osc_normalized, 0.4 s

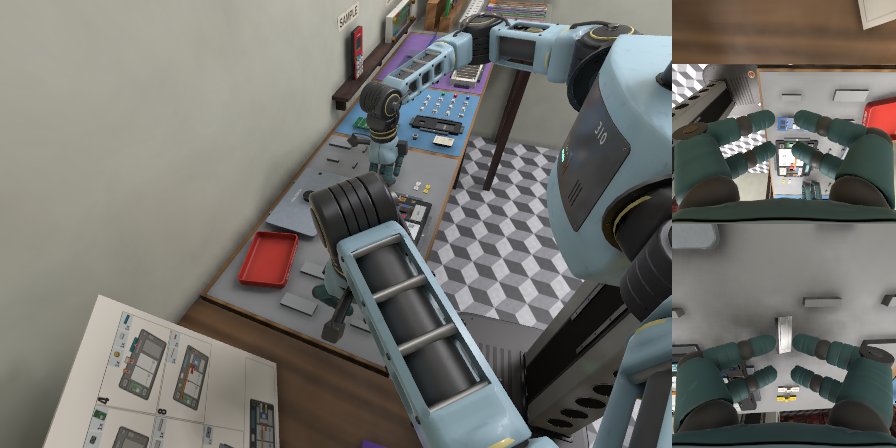R 428 -189 2, -11 -4 -99, -11 -99 5, 14, tips 19 -15 109, 19 15 109, -19 14 109, -19 -15 109. L 380 246 131, -2 -14 -99, 99 -12 0, 16, tips 19 16 109, 19 -16 109, -19 -16 109, -19 15 109. Base. Camera 318 499 586, 24 -64 -73, -95 -30 -5

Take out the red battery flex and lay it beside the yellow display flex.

[-0.043, 0.128, 0.116, 0.008, -0.013, -0.591, 0.86, 0.000, -0.004, -0.001, 0.000, 0.011, 0.000, 0.000, 0.011, -0.001, 0.000, -0.007, 0.004, 0.000, 0.000, 0.000, 0.000, 0.000, 0.000, 0.72, 0.000, 0.000, 0.000, 0.000, 0.000, 0.000, 0.000, 0.000, 0.000, 0.000, 0.000, 0.000, 0.000, 0.000, 0.000]
